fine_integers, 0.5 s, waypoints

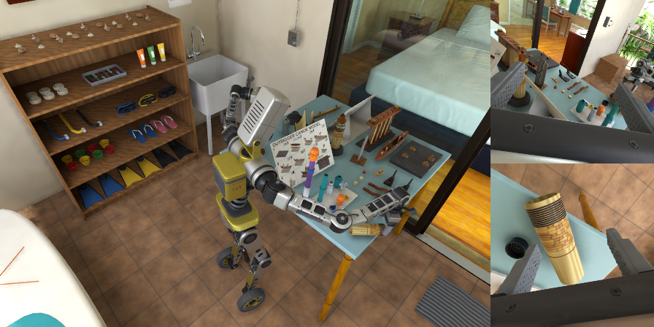R 505 -487 1024, -3 2 -100, -50 -87 0, 80. L 316 253 1363, 80 -60 -7, -60 -80 6, 110. Base. Camera -463 -967 2211, 33 66 -68, 90 -44 0
50457,-48650,102370,-30250,8122,540,8025,31597,25260,136316,19214,-5839,17579,11000,0,0,0

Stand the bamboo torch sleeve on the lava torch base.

53326,-46441,100379,-30187,7317,2016,8025,31595,25274,136309,19206,-5845,17578,11000,-22,3,-3
